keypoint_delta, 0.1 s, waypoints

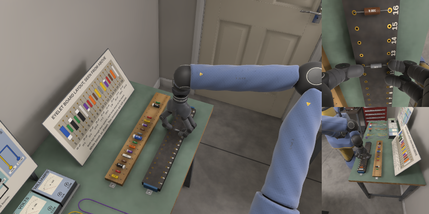R 65 1065 802, -6 98 -20, 87 -5 -50, 42, tips 0 -34 159, 15 33 160, -15 29 160. Base. Camera 1945, 0 75 67, 100 0 0

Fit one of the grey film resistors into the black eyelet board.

R502500500491499503500501498t500497500i500503502m500502500 B500501500
